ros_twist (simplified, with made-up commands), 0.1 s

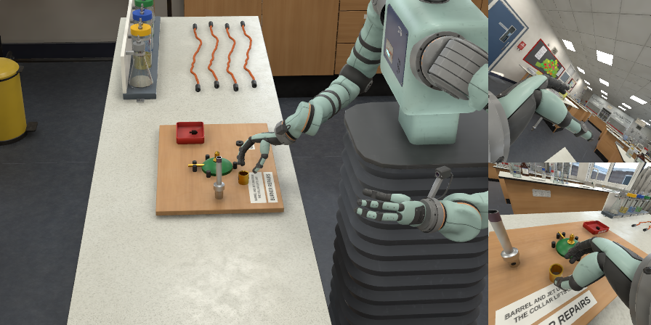R 388 -125 63, 45 35 -82, 62 -79 0, 40, tips 13 14 104, 20 66 105, 5 66 105. L 232 486 347, 92 -37 11, -32 -90 -30, 81, tips 13 10 103, 18 -89 104, 3 -89 105. Base. Camera 556 1698 1145, -7 -86 -51, -100 8 1

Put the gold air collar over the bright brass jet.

right_twist: {linear: {x: 0.030, y: 0.026, z: -0.058}, angular: {x: 0.00, y: 0.00, z: 0.00}}
right_gripper: {position: 0.039}
right_thumb: {thumb_x: 0.000, thumb_y: 0.000, thumb_z: 0.000}
right_index: {index_x: 0.000, index_y: 0.000, index_z: 0.000}
right_middle: {middle_x: 0.000, middle_y: 0.000, middle_z: 0.000}
left_twist: {linear: {x: 0.000, y: 0.000, z: 0.000}, angular: {x: 0.00, y: 0.00, z: 0.00}}
left_gripper: {position: 0.081}
left_thumb: {thumb_x: 0.000, thumb_y: 0.000, thumb_z: 0.000}
left_index: {index_x: 0.000, index_y: 0.000, index_z: 0.000}
left_middle: {middle_x: 0.000, middle_y: 0.000, middle_z: 0.000}
cmd_vel: {linear: {x: 0.000, y: 0.000}, angular: {z: 0.00}}
